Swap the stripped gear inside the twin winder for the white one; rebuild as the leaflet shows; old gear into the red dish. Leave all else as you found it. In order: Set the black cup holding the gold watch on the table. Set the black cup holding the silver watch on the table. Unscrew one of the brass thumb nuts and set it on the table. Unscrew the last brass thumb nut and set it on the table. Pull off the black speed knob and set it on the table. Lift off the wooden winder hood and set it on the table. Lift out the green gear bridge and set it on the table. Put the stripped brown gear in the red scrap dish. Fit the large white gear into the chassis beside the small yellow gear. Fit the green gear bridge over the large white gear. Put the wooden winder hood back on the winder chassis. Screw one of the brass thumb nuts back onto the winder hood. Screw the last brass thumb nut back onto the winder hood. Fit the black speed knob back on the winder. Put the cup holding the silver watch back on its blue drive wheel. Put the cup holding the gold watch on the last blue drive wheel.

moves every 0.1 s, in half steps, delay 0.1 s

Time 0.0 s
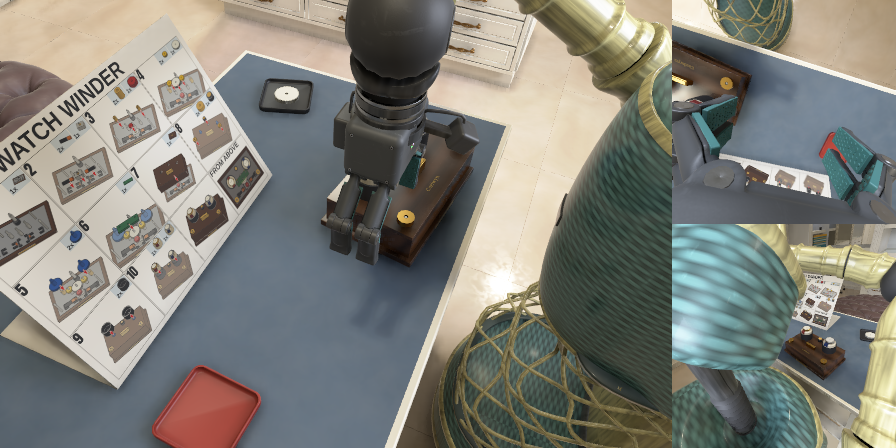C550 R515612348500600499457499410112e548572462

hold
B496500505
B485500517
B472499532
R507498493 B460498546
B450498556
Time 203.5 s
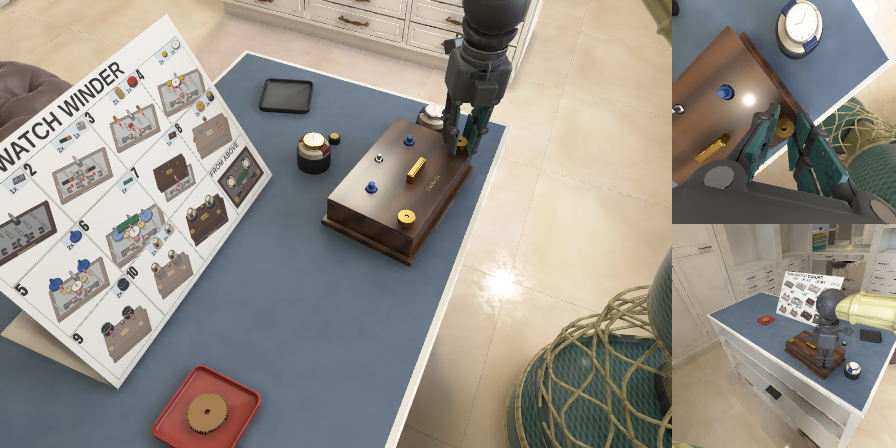C550 R556642417499600498600501498022e620576520

R500502500502520500500
hold
hold
R500502500500500500511
hold
hold
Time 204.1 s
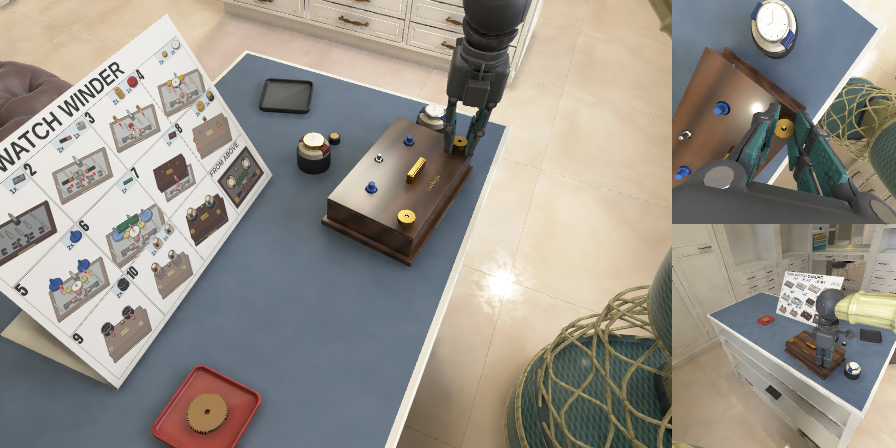C550 R556642417499600498598500480022e621573519

hold
R500498498502474500500e491512504
R500498498502432500500
R500500500500404500500
R502498500500396500500e485536514
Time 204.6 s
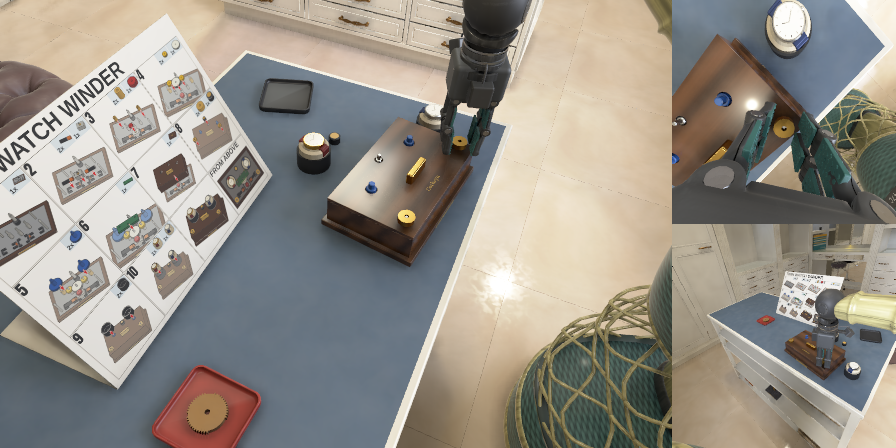C550 R556642417500600499600500504033e620575519

R502500498500396500500
R498502498500396500500
R500500500500396500500e486532509
R502498500500396500500
R500500498500396500500
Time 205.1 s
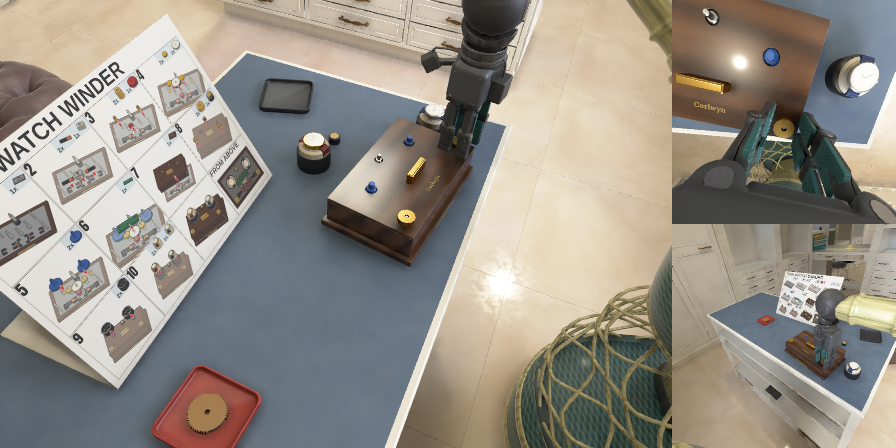C550 R556642417500600499550501587033e616584522

R500500498500396500500e485532507
R500500498500396500500
R500502500500394500500
R500500498500396502500
R500500500500396502500e489528505
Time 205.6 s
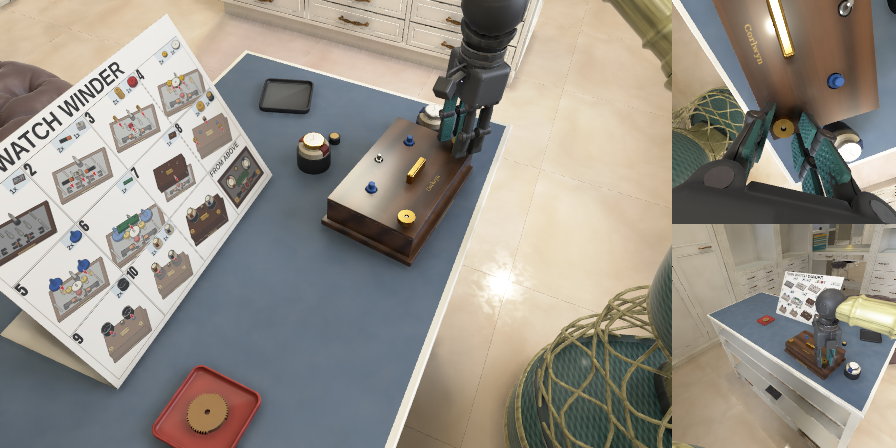C550 R556642417500600499453501588033e612592524

R500500500500396500500
R500500500500396500500
R500498498500396500500e488526503
R502500498500400500500
R500502498500400500500
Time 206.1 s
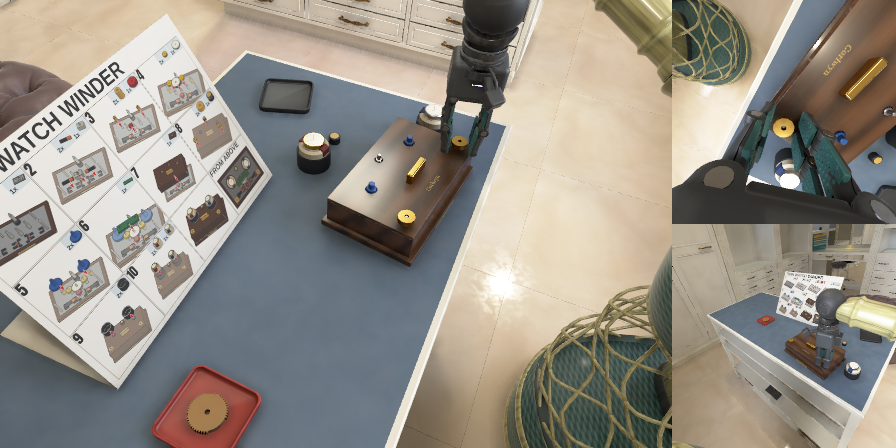C550 R556642417499600499400500508033e609599525

R500500500500400500500e488524501
R500498498500400500500
R500500498500400500500
R502500500500400502500e490524500
R502500500500400502500
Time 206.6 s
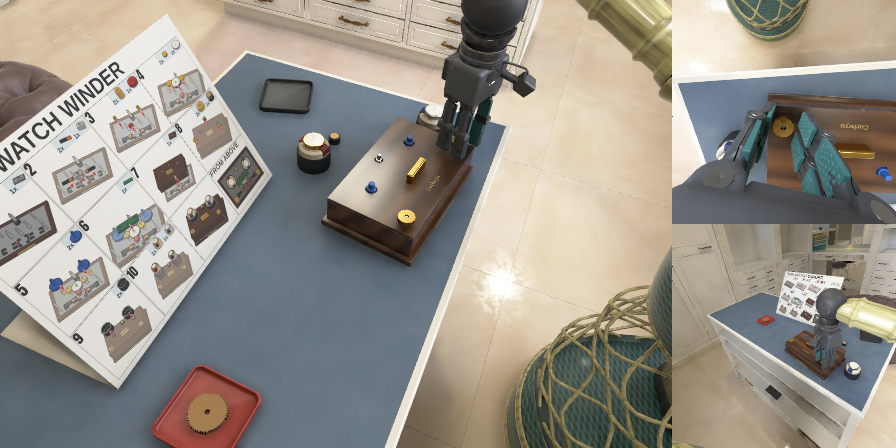C550 R556642417500600498436499423033e606605525

R500500500500400500500
R500500498502400500500e487522497
R500500498502400502500
R500500498500400500500
R502500500500400500500e492522502
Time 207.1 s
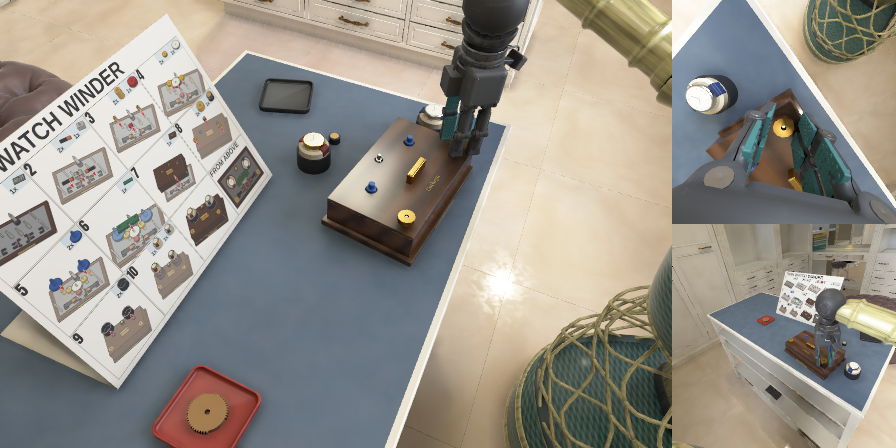C550 R556642417499600499527499404033e603611525

R502500500500416500476
R500500500500454500500
hold
hold
R500500498500518500500
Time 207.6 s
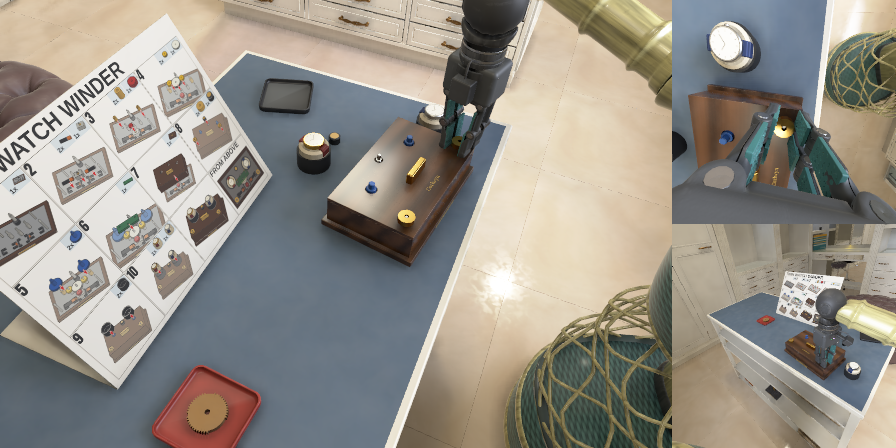C550 R556642417500600499576499435022e602615525

R500500498500556500500
R500500498500588500500e506486501
R500500498500600500500
R500500498500602500500
R500500498500600500500e508480500
